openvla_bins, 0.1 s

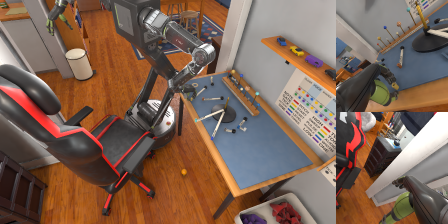R -658 -503 1127, 0 67 74, -74 50 -45, 96, tips 15 -12 123, 21 106 124, 4 106 125, -13 107 122, -28 104 102. L 160 -97 1266, 18 56 81, -83 53 -19, 24, tips 15 -27 124, 24 -67 126, 7 -66 125, -10 -41 65, -22 -40 58. Base. Camera 1604, -1 -67 -74

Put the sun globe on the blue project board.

128 128 128 128 128 128 255 128 128 128 128 128 128 128 128 128 128 128 128 128 128 128 126 124 123 128 126 126 164 128 132 128 128 124 128 128 124 128 128 128 128 128 128 128 128 128 128
